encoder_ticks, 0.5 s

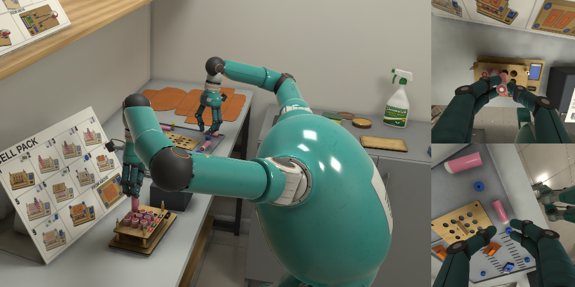R joints 28 94 19 117 107 -98 -113, 396 -370 86, 5 16 -99, -88 47 3, 22, tips 0 -20 146, 12 19 146, -12 19 147. L joints 129 78 -80 111 -71 98 -33, 462 227 135, 0 8 -100, -8 -99 -8, 8, tips 0 14 145, 12 -11 147, -12 -12 146. Torso joints 382. Base. Camera 28 1426 858, 16 -90 -41, -98 -21 6
2363,3121,2269,3384,3264,934,760,22,0,-20,146,12,19,146,-12,19,147,3512,2940,1135,3310,1243,3161,1670,8,0,14,145,12,-11,147,-12,-12,146,382,0,0,2048

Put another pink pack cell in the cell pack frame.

2550,3193,2009,3425,3229,962,589,22,0,-20,146,12,19,146,-12,18,146,3505,2941,1134,3315,1238,3154,1672,0,0,7,142,12,-4,145,-12,-7,144,382,0,0,2048
